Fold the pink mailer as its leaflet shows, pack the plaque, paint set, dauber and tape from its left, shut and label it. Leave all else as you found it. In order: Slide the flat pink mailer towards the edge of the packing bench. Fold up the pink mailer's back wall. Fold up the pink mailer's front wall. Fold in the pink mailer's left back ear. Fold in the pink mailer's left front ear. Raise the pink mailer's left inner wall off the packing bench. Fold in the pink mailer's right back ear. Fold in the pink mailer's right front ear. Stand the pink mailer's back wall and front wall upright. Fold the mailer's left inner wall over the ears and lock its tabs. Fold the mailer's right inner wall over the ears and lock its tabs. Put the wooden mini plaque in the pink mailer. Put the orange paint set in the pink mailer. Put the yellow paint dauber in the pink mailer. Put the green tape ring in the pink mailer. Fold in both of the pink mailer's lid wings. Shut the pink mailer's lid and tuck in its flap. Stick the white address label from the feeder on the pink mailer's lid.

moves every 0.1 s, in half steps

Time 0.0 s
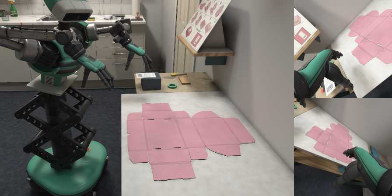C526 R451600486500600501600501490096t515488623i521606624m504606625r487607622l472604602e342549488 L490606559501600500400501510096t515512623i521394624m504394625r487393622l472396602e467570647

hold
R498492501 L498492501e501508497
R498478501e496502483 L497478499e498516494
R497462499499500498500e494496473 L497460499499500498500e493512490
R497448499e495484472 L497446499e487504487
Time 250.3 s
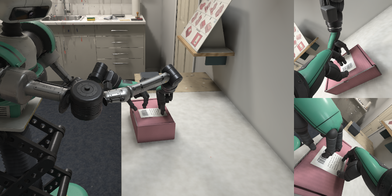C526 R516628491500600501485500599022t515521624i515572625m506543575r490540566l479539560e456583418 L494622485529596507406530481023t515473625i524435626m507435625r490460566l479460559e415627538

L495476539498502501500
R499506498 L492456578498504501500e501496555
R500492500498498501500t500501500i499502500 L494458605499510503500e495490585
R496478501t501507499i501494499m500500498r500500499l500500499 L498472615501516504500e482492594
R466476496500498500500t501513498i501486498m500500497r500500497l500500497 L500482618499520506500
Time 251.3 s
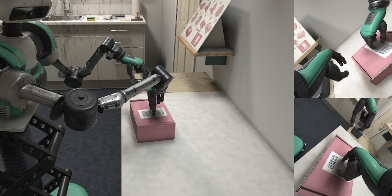C526 R507629489501600500484500599017t515524624i515569625m506543574r490540566l479539559e453585408 L493611531524597500403524503023t515473625i524435626m507434625r490460566l479460559e403623572

R500490500 L500486618501520504500
R494476499i499504501 L501488608501518504500
R466476492i500502500 L501490569499512503500
R438492487 L499496527
R448514487
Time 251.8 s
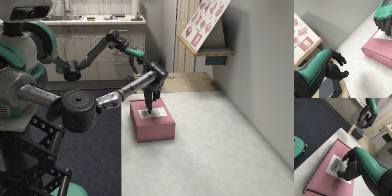C526 R500626488501600500484501599022t515521625i515573625m506543574r490540566l478539559e452585403 L493608555521598496404521517023t515473625i524435626m507434625r490460566l479460559e397619582

R477528494
R496524501
R501508502
R502488499
R502474496
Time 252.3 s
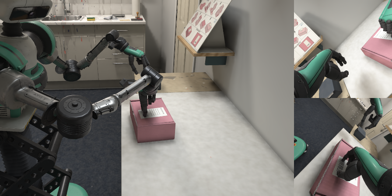C526 R497629487500600500484500599022t515521625i515572625m506543574r490540566l478539559e451587401 L493608555521598497404521517023t515473625i524435626m507434625r490460566l479460559e397619582

R506474477e499484484
R508490458e492490474
R507514464e490502478
R502528484
R499526498
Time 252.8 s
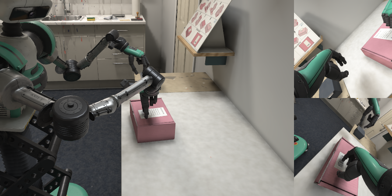C526 R499628481500600500484500599022t515521625i515573625m506543574r490540566l478539559e449586397 L493608555521598497404521517023t515473625i524435626m507434625r490460566l479460559e397619582

R500508500 L501500502
R500488500
R506474501
R537474509
R562490513
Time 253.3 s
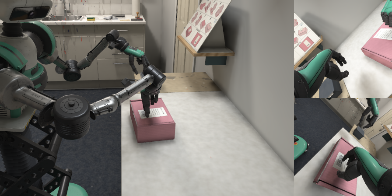C526 R502626482501600500484500599022t515521625i515573625m506543574r490540566l478539559e451585399 L493608555521598497404521517023t515473625i524435626m507434625r490460566l479460559e397619582

R551514511
R522528504
R503526501
R499508498
R499490498
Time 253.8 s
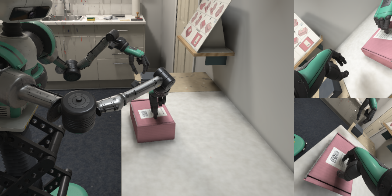C526 R508629483500600500484500599022t515521625i515573625m506543574r490540566l478539559e453586405 L493608555521598497404521517023t515473625i524435626m507434625r490460566l479460559e397619582

R506476501
R536476507i500499500
R564490512
R551514511
R521528505e506500527
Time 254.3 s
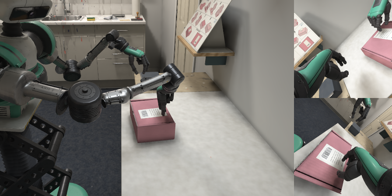C526 R517626485500600500484500599022t515521625i515572625m506543574r490540566l478539559e456583415 L493608555521598497404521517023t515473625i524435626m507434625r490460566l479460559e397619582

R503524501e499502503
R499502496t500499500i500501500
R497474485500504500500
R495444475502510499500t500497500i500503501
R490436449506520498500t500497500i500504500
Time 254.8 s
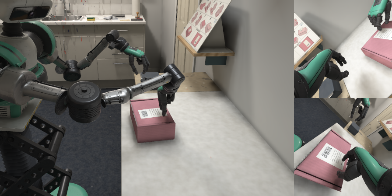C526 R517625483500600501486499599023t515520625i515573625m506543574r490540566l478539559e455582411 L493608555521598497404521517023t515473625i524435626m507434625r490460566l479460559e397619582

R482454423507528500500i500502500
R479470408510532500500t500495500i500504500
R479474408510532500500t500498500i500501500e449498392
R477474409510532500500t500494500i500506500
R478472411510532500500t500499500i500501500
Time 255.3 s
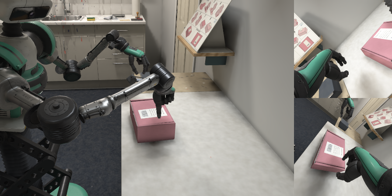C526 R512614462503600508514492599031t515515625i515578626m506543574r490540566l478539559e444581385 L493608555521598497404521517023t515473625i524435626m507434625r490460566l479460559e397619582

R478472411510534500500t500494500i500507500
R479474415507530500500t500494500i500506500
R485484445504520499500
hold
hold
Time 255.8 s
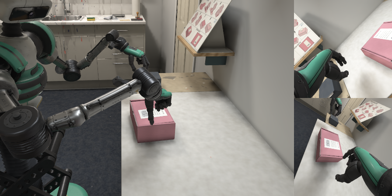C526 R508610446506599513534486593042t515508625i515586626m506543574r490540566l478539559e431580370 L493608555521598497404521517023t515473625i524435626m507434625r490460566l479460559e397619582

R503500501
Rt500496500i500504500 Lt500501500i500497500m500498500
Rt500491500i500509500 Lt500507500i500492500m500492500
Rt500486500i500514500 Lt500513500i500487500m500487500
Rt500484498i500516498 Lt500517500i500483500m500483500
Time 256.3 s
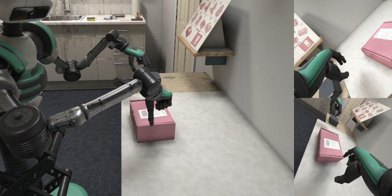C526 R508610445506599513534486593055t515499625i515595626m506543574r490540566l478539559e431580370 L493608555521598497404521517036t515478625i524428626m507427625r490460566l479460559e397619582

Lt500518500i500482500m500483500
Lt500518500i500482500m500482500
Lt500518499i500482499m500482500
Lt500517498i500484498m500483500
hold
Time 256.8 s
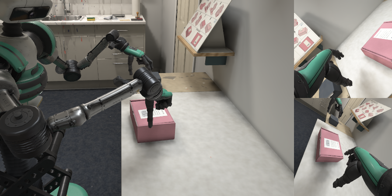C526 R508610446505599513534486593071t515488623i515606624m506543574r490540566l478539559e431580371 L493608555521598497404521517092t515506624i524399625m507399626r490460566l479460559e397619582

hold
hold
hold
hold
hold
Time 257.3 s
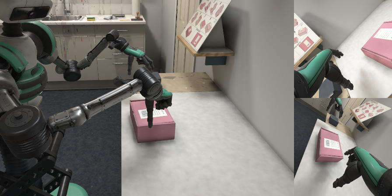C526 R508610446505599513534486593071t515488623i515606624m506543574r490540566l478539559e431580371 L493608555521598497404521517096t515512623i524395624m507394625r490460566l479460559e397619582

hold
hold
hold
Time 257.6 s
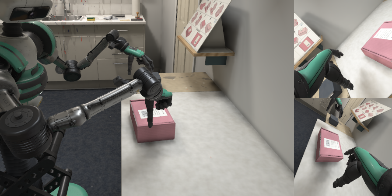C526 R508610446505599513534486593071t515488623i515606624m506543574r490540566l478539559e431580371 L493608555521598497404521517096t515512623i524395624m507394625r490460566l479460559e397619582

hold
hold
hold
hold
hold
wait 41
done
